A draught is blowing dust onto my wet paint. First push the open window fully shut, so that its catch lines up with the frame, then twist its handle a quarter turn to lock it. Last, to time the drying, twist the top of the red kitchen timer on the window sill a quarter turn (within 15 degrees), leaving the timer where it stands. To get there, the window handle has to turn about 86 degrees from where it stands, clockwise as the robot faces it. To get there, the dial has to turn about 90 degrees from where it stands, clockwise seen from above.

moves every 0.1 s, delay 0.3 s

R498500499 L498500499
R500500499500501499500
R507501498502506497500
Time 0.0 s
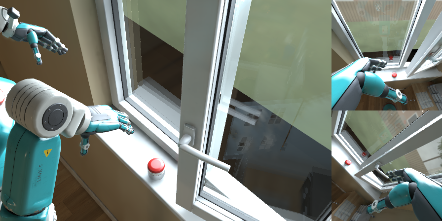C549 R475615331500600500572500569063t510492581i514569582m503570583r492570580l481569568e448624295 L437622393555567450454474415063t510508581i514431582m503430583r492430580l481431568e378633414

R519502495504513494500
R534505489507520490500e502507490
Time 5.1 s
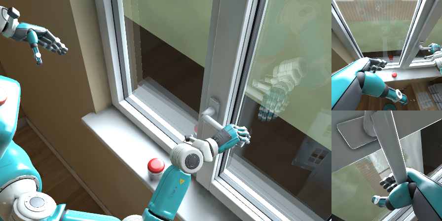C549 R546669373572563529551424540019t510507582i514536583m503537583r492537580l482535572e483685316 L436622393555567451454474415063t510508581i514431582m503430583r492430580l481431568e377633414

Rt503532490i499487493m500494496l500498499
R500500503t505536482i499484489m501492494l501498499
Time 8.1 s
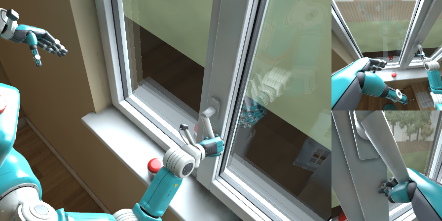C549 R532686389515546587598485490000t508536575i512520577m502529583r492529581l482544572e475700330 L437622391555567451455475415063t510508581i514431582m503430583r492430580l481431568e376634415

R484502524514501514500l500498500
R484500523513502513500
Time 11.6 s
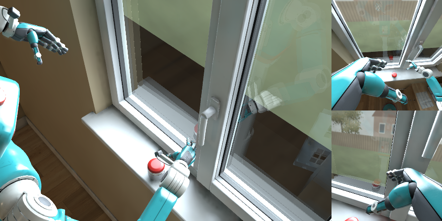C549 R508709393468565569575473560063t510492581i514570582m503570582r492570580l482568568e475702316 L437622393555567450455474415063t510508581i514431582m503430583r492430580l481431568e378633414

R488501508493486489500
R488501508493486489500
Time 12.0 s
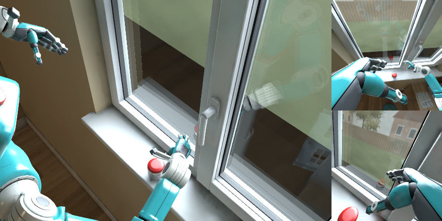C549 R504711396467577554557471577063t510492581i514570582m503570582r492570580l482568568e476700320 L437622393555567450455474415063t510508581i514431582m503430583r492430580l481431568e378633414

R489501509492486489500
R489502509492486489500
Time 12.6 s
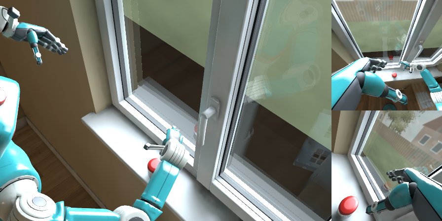C549 R498713402475593527520477595063t510492581i514570582m503570582r492570580l482568568e478695329 L437622393555567450455474415063t510508581i514431582m503430583r492430580l481431568e378633414

R489502509493486490500
R489502509492486489500
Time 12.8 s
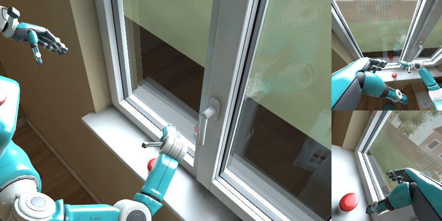C549 R496713404481596520508482598063t510492581i514570582m503570582r492570580l482568568e478694333 L437622393555567450455474415063t510508581i514431582m503430583r492430580l481431568e378633414

R489502508492486489500
R490501506493488491500
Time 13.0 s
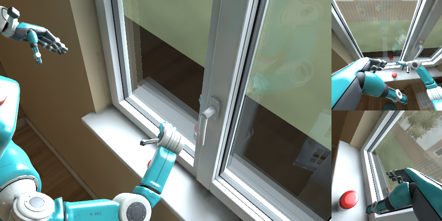C549 R495714406485598515500485599063t510492581i514570582m503570582r492570580l482568568e478692336 L437622393555567450455474415063t510508581i514431582m503430583r492430580l481431568e378633414

R492501505495490493500
R494501503496493494500
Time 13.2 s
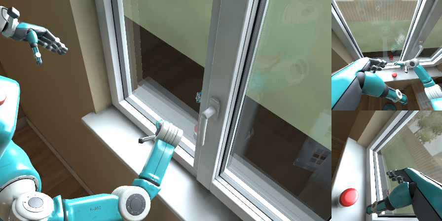C549 R493714408493600506486493599063t510492581i514570582m503570582r492570580l482568568e477690340 L436622393555567450455474415063t510508581i514431582m503430583r492430580l481431568e378633414

R495501501497495496500
hold
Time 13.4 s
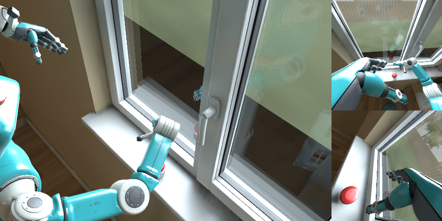C549 R492715409498600502479497598063t510492581i514570582m503570582r492570580l482568568e476688343 L436622393555567450455474415063t510508581i514431582m503430583r492430580l481431568e378633414

R498499498
hold
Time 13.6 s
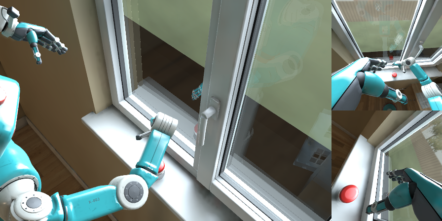C549 R491715410500600500476500597063t510492581i514570582m503570582r492570580l482568568e476688344 L436622393555567450455474415063t510508581i514431582m503430583r492430580l481431568e378633414

hold
hold
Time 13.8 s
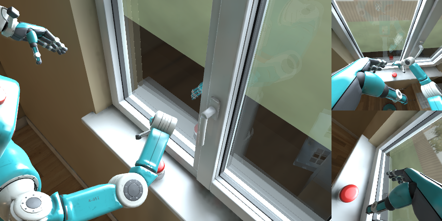C549 R491715410500600500476500597063t510492581i514570582m503570582r492570580l482568568e476687345 L436622393555567450455474415063t510508581i514431582m503430583r492430580l481431568e378633414

hold
R498499496
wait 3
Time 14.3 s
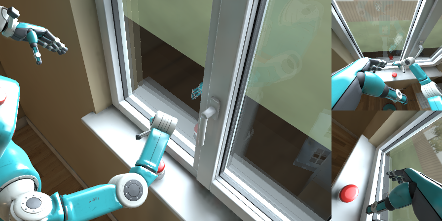C549 R491715410500600500476500597063t510492581i514570582m503570582r492570580l482568568e476688344 L436622393555567450455474415063t510508581i514431582m503430583r492430580l481431568e378633414

R498501498 L499502498
R498506498e498507504 L499507498e507510503
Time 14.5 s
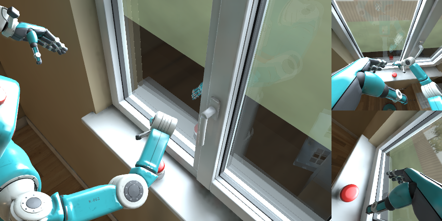C549 R491715409500600500476500597063t510492581i514570582m503570582r492570580l482568568e476688344 L436622393555567450455474415063t510508581i514431582m503430583r492430580l481431568e378633414

R498514498e497516505 L498514499e510519504
R499520498e496523506 L499520499e510526504
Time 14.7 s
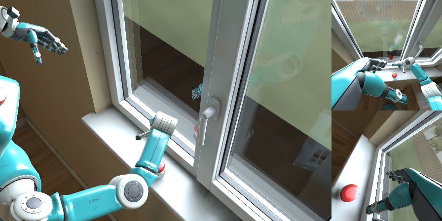C549 R491715409500600500476500597063t510492581i514570582m503570582r492570580l482568568e476688344 L436623393555567450454474415063t510508581i514431582m503430583r492430580l481431568e378633414

R499525498e496526505 L499526499e508528505
R498527498e496526505 L499527498e507529505
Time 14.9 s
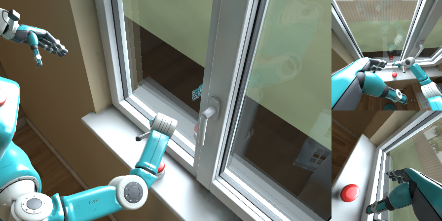C549 R491718409500600500476500597063t510492581i514570582m503570582r492570580l482568568e475691345 L436626393555567450454474415063t510508581i514431582m503430583r492430580l481431568e379637415

R498523498e497523504 L498523498e506526503
R498521497e498522504 L498522498e506525502
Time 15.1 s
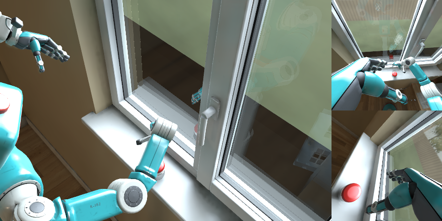C549 R491724409500600500476500597063t510492581i514570582m503570582r492570580l482568568e475697345 L436631393555567450455474415063t510508581i514431582m503430583r492430580l481431568e381642416

R498520497e498521504 L499521498e505524501
R498521498e498521504 L499521498e505524501
